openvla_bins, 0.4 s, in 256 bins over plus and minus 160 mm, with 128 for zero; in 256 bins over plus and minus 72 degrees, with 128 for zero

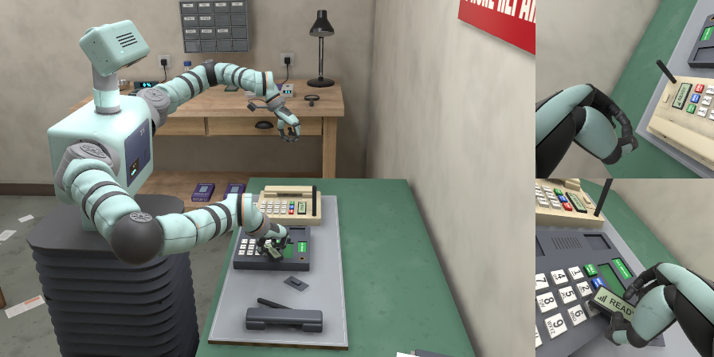R 14 188 1207, -5 80 60, 93 -18 32, 12, tips 15 21 91, 14 55 92, 6 37 53. L 70 -115 1492, 3 90 43, -86 -19 47, 0, tips 15 -33 90, 16 -43 91, 6 -37 57. Base. Camera 756, -3 -90 -43

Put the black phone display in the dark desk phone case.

153 117 151 130 167 146 0 128 128 128 128 128 128 128 128 128 128 128 128 128 128 128 0 128 128 128 128 128 128 128 128 128 128 128 128
